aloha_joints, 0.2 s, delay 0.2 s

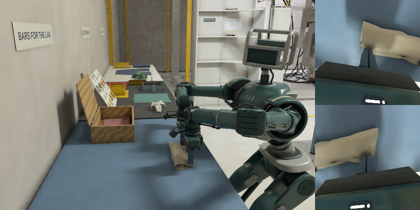R joints 90 23 -88 106 -90 92 -96, 400 -36 26, 1 0 -100, -2 -100 0, 2. L joints 108 42 -109 116 -81 78 -110, 400 152 26, 1 -1 -100, -2 -100 1, 2. Torso joints 249. Base. Camera 633 1145 563, -9 -96 -28, -100 9 0
[1.887, 0.739, -1.908, 2.028, -1.419, 1.354, -1.926, 0.02, 1.565, 0.399, -1.532, 1.852, -1.575, 1.608, -1.668, 0.02, 0.249, 0.000, 0.000, 0.000]

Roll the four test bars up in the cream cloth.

[1.889, 0.758, -1.910, 2.038, -1.422, 1.357, -1.934, 0.22, 1.565, 0.411, -1.532, 1.865, -1.574, 1.609, -1.668, 0.22, 0.249, 0.000, 0.000, 0.000]
